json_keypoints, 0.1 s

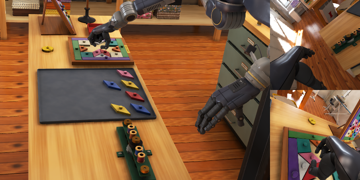R 501 -581 48, 5 -4 -100, 81 -59 6, 11, tips 17 28 107, 17 64 108, 7 44 69, -10 41 60, -22 41 54. L 335 346 252, 0 0 -100, -100 0 0, 96, tips 15 12 123, 21 -106 124, 4 -106 125, -13 -107 122, -28 -104 102. Base. Camera 812 1149 827, -25 -84 -49, -97 23 10
{"right": {"points": [494.8, -576.9, 167.8, 488.5, -572.2, 47.0, 513.3, -590.1, 48.9], "thumb": [17.3, 28.5, 106.8], "index": [17.5, 64.4, 108.2], "middle": [6.6, 44.0, 69.4], "ring": [-10.1, 41.3, 60.1], "little": [-21.7, 40.5, 54.2]}, "left": {"points": [335.6, 346.5, 371.6, 277.2, 346.3, 251.8, 393.2, 346.4, 251.4], "thumb": [15.0, 12.0, 123.1], "index": [21.1, -105.7, 124.2], "middle": [4.0, -106.2, 125.3], "ring": [-12.6, -106.9, 121.5], "little": [-28.2, -104.4, 102.2]}, "base": [0.0, 0.0, 0.000]}

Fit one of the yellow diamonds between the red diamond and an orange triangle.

{"right": {"points": [482.7, -535.9, 180.0, 476.6, -530.4, 59.3, 500.2, -550.6, 61.2], "thumb": [17.2, 28.8, 106.8], "index": [17.4, 64.6, 108.2], "middle": [6.6, 44.5, 72.7], "ring": [-10.1, 41.3, 61.4], "little": [-20.7, 38.5, 57.2]}, "left": {"points": [335.4, 346.9, 371.5, 277.1, 346.7, 251.6, 393.1, 346.7, 251.4]}}
